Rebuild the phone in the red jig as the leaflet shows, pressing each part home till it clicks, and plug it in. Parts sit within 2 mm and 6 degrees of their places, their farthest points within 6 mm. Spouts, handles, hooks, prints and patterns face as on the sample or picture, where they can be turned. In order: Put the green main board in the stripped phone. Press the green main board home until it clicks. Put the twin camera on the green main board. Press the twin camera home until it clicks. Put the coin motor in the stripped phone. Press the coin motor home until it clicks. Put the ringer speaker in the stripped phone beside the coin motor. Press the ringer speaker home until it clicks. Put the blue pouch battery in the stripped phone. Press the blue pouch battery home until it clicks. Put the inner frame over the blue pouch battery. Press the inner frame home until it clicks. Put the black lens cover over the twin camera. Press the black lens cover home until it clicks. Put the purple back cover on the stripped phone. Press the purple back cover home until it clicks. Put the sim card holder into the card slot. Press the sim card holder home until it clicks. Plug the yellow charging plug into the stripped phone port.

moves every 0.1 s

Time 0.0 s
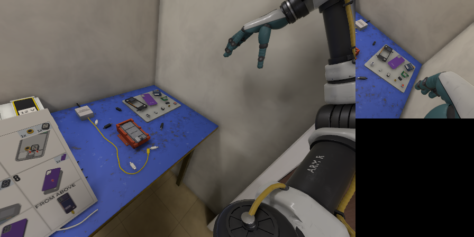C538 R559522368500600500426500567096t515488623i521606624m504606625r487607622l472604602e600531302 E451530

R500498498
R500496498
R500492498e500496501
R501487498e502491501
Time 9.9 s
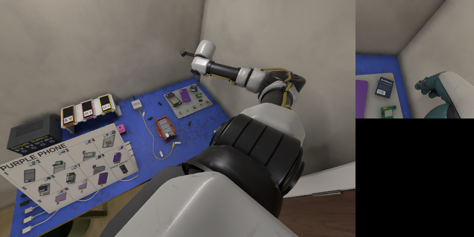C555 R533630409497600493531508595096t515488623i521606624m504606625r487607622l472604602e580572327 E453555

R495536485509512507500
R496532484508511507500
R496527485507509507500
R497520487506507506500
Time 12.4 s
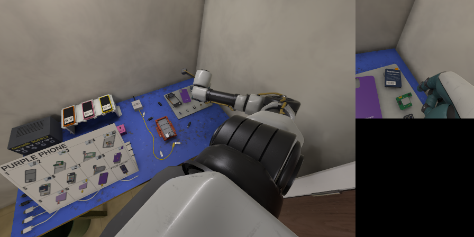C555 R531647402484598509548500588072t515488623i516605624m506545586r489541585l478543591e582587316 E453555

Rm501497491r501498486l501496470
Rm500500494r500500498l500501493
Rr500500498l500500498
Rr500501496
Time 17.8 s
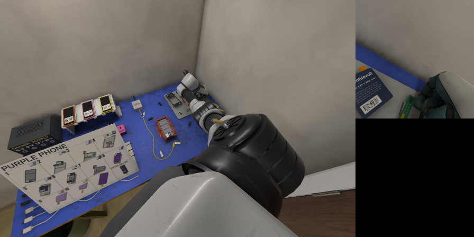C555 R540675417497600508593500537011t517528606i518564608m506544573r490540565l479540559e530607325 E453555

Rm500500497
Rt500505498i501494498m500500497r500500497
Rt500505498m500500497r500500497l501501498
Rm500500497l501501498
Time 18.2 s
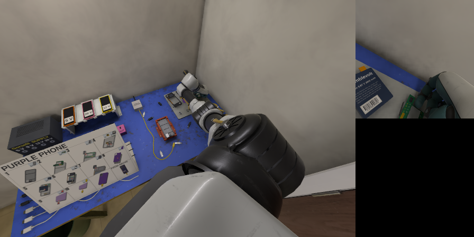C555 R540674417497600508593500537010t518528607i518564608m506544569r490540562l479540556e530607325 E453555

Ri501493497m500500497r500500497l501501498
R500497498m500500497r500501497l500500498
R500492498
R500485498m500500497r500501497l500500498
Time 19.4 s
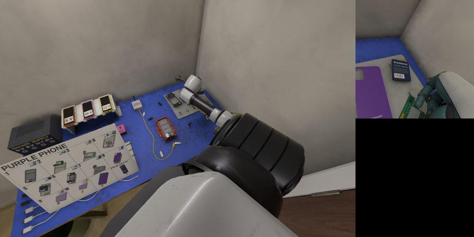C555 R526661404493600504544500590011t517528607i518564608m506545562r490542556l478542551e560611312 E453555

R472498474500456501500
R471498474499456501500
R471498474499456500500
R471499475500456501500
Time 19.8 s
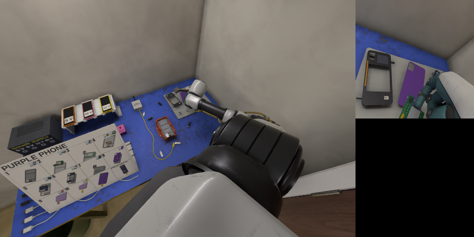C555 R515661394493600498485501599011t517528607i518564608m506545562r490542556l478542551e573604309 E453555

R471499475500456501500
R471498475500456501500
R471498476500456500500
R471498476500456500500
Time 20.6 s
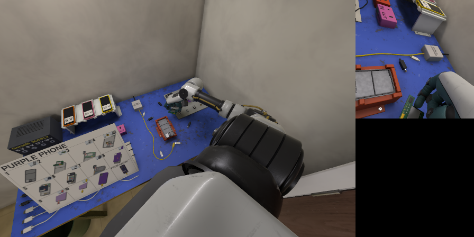C555 R493661373500600492402502520011t517528607i518564608m506545562r490542556l478542551e571602314 E453555

R470499475500457500500
R472500475500458500500
R474504477500462500500
R478509481500467500500
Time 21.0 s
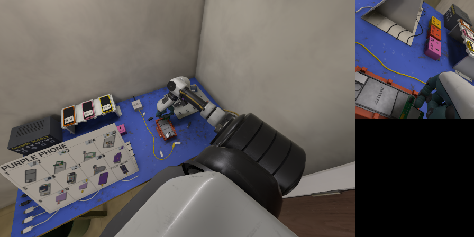C555 R483662363504600493406502465011t517528607i518564608m506545562r490542556l478542551e553612315 E453555

R485512486500477499500
R492512492500487499500
R497509496
R499504498500499500500
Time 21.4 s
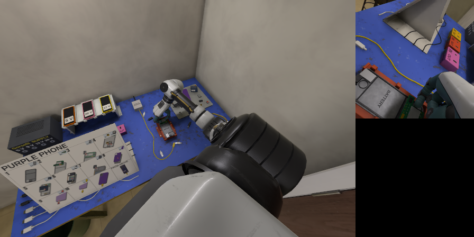C555 R480667361506600494413502450011t517528607i518564608m506545562r490542556l478542551e541616313 E453555

hold
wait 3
R500499500
hold
R499499500
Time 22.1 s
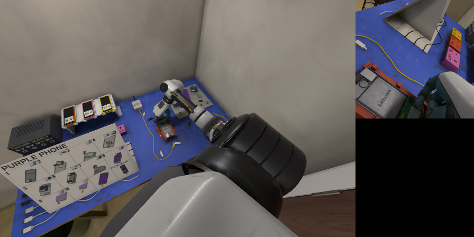C555 R480668361506600494413502450011t517528607i518564608m506545562r490542556l478542551e541616313 E453555

hold
hold
hold
R500501499500502496500
R500503498500504494500
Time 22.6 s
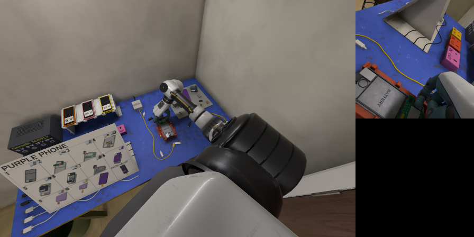C555 R480668361507600494413504451011t517528607i518564608m506545562r490542556l478542551e540616313 E453555

R499504498500504494500
R499503499
hold
hold
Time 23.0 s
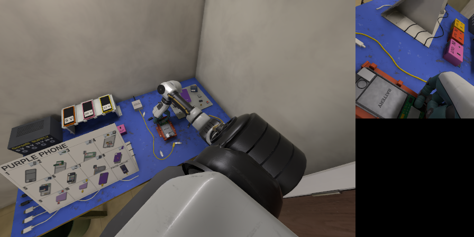C555 R480670361513599493412508454011t517528607i518564608m506545562r490542556l478542551e538617312 E453555

hold
Rt500504498i501495498
Rt500501499i500498499
Rt500499500i500501500
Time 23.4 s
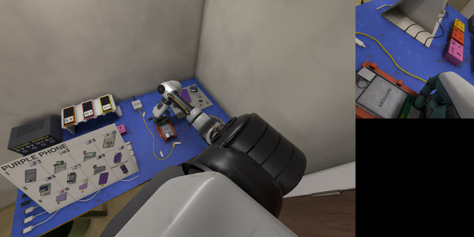C555 R480670361512599494412508454011t517528607i518564608m506545562r490542556l478542551e538617312 E453555

Rt500497500i500503500
hold
Rt500499500m500499503r500499502l500499501
Rm500499506r500499504
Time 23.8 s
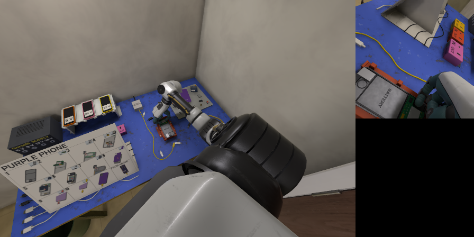C555 R480670361512599494412508454015t517526607i518567608m506544563r490542556l478541552e538618312 E453555

R500497499m500499507l501497503
R500495499l501498503
R500493499m500500504r500500502l501498503
R500493499m500500504r500500502l500501504
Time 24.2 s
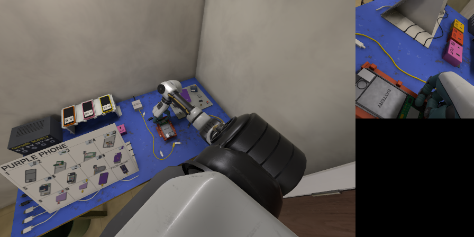C555 R480669361512599494412508454014t517526607i518567608m506543570r490541560l479539555e538617312 E453555

R505494501500500501500l500501503
R510496504500500502500m500500502r500500502l500501503
R513498505499500502500m500500501
R512499504499501502500m500500501r500500502
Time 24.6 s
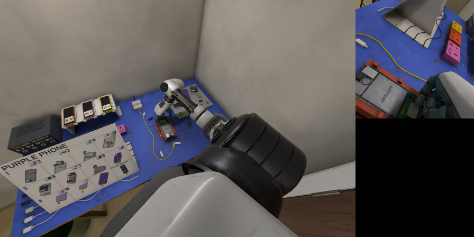C555 R483667362510599493411506454014t517526607i518567608m506543573r490541563l478539558e542616314 E453555

R507499502r500500502l500500501
R503500500500500501500
R499500500r500500502
R499501499r500499501
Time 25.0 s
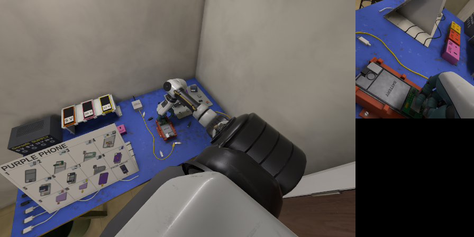C555 R485668363509599492411504454014t517526607i518567608m506543574r490541565l478539559e544615315 E453555

R499504499
R500508499r500499501
R500509499
R501511499
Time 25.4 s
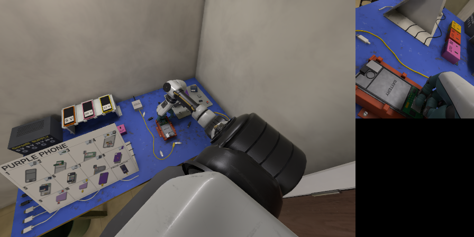C555 R484670363508599492411504454013t517526607i518566606m506543574r490540566l478539559e543615315 E453555

R502513500
R502515500i498502503
R503515500i498503505
Ri497505507
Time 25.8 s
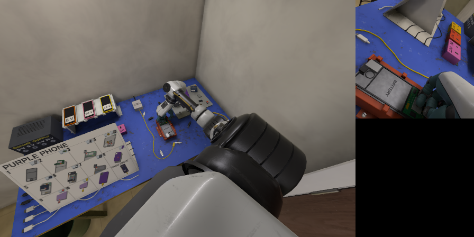C555 R484671364507599492411502454012t517526607i519564602m506543574r490540566l478539559e542615316 E453555

hold
Ri497506509
Ri497507510
R504514501i497508511
R504516501i496509512
R504517501
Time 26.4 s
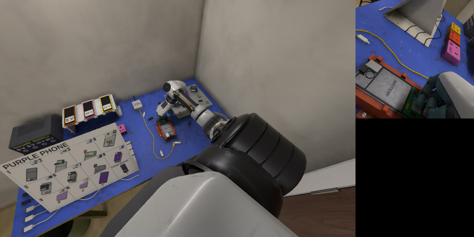C555 R483671364506599492411502453012t517527607i519563603m506543574r490540566l478539559e541615317 E453555

Ri496510511
R505515501
R505509501i496511511
R505502501i496511510
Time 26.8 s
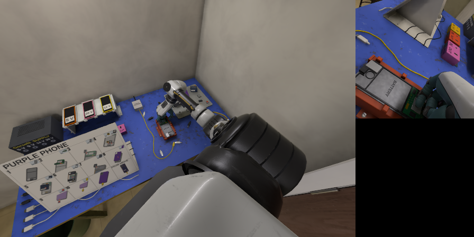C555 R483670365506599492412502453012t517527607i518563604m506543574r490540566l478539559e542615317 E453555

R503496500
R501492499i497509506
R500489499
R498489498i498505501
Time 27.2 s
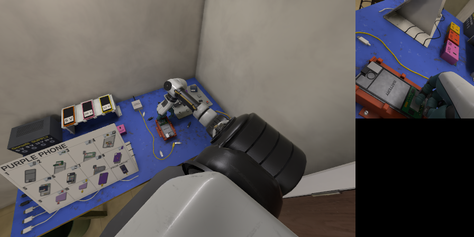C555 R485667363508599492411504454017t517527607i516573614m506543574r490540566l478539559e544614315 E453555

R499489498i500497497
R499492498i501493495
Ri501493495
Ri501496497
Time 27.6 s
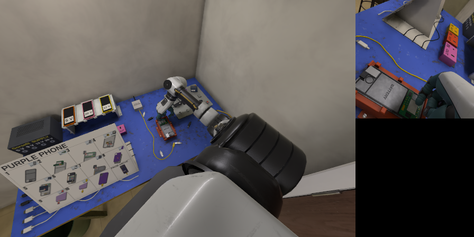C555 R485665363509599492411504454015t517526607i517568609m506543574r490540566l478539559e545614316 E453555

hold
hold
R501494500t501503500i501496500
R504489502500499500500
R512488508501497501500
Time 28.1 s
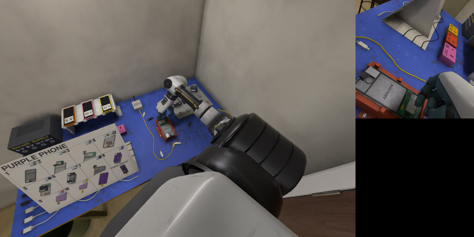C555 R486663363509599493411504454010t518529607i518565608m506543574r490540566l478539559e546613316 E453555

R519491514500495501500t500500499i500498499
R528495521500494502500t500505497i501493497m500500498r500500498l501500499
R533497525500493502500t499500499i500498499m500501500r499500500l501500500
R536503526500492502500t500505498i501494498m500500498r500500498l500500498
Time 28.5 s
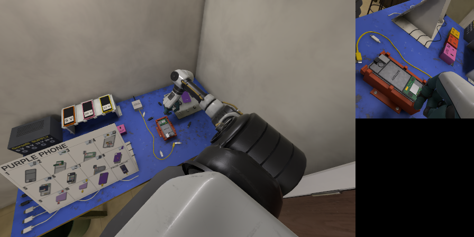C555 R496661371507600493415502447005t518532605i519559606m506543573r490540565l479539559e550607322 E453555

R533508524500492502500t500499501i499503501m500500502r500500501l500500501
R524514518500494501500i499503501
R515518511
R506517503500499500500
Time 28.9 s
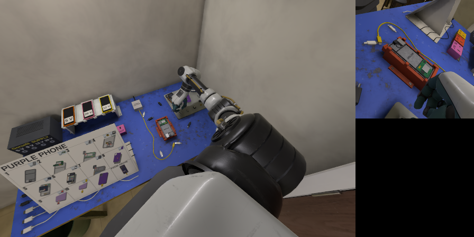C555 R506667379505600493420500440006t518531606i518562607m506543575r490540566l479539560e545604326 E453555

R502512500
R500505498
hold
hold
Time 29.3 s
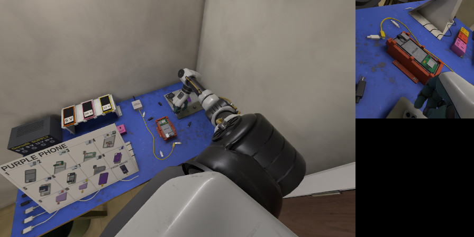C555 R506670380505600493420500440007t518531606i518563607m506543575r490540566l479539560e543604326 E453555

hold
R498503499
R497507500500499500500
R496509499
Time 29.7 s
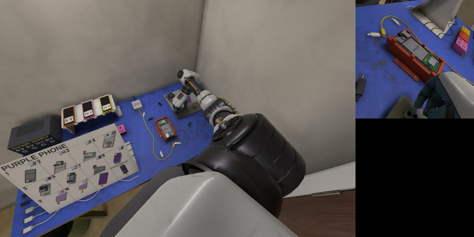C555 R506672380505600493420500440007t518531606i518563607m506543575r490540566l479539560e541604327 E453555

R498507499
R499505498
R500502499
hold
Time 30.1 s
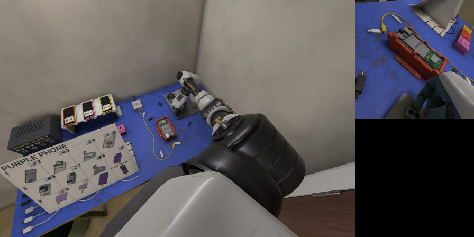C555 R506675380505600493421500439007t518531606i518563607m506543575r490540566l479539560e538605327 E453555

hold
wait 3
R500498497
hold
hold
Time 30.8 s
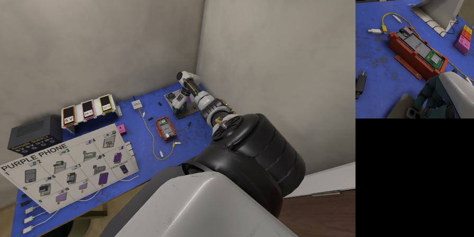C555 R506675380505600493421500439007t518531606i518563607m506543575r490540566l479539560e538605327 E453555

hold
Rt500505500i501496500
hold
Ri501496500
Rt500502500i500496500
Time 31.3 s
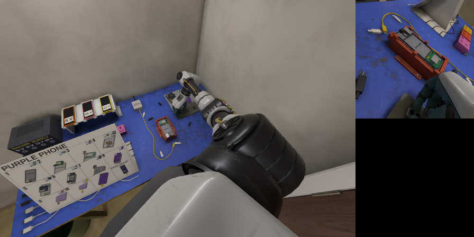C555 R506675380505600493421500439001t518535606i519559608m506543575r490540566l479539560e538605327 E453555

Rt500497500i499500500
Rt500499499i500498499m500500499r500500499l500500499
Rt500502498i500497498m500500497r500500497l500500497
Rt500504498i501495498
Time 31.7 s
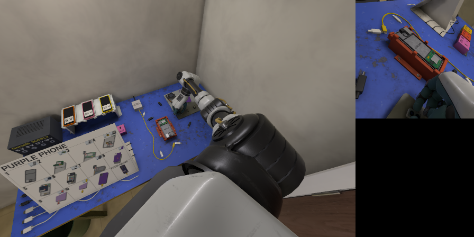C555 R506675380505600493421500439002t518534606i518558607m506543573r490540564l479540558e538605327 E453555

Rt501505498m500500497r500500497
Ri501495498m500500497r500500497l501501498
Rm500500497r500500497l501501498
Ri501495498m500500497r500500497l501501498
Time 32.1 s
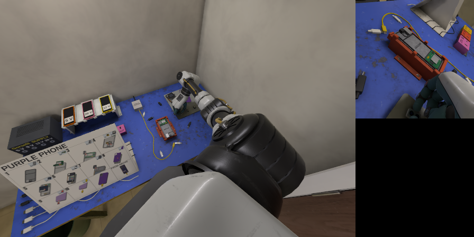C555 R506675380505600493421500439001t518534606i519557607m506544569r490540561l479540555e538605327 E453555

Rm500500497r500500497l500500498
hold
Rt500506498m500500497r500501497l500500498
hold
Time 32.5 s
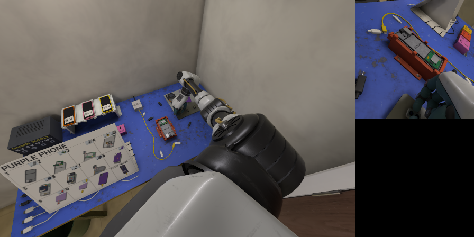C555 R506675380505600493421500439001t518534606i519557608m507544566r491540558l479540553e538605327 E453555

R500495498m500500497l500501498
R500490498
R499481498m500501498r499501499
R497473496501501500500
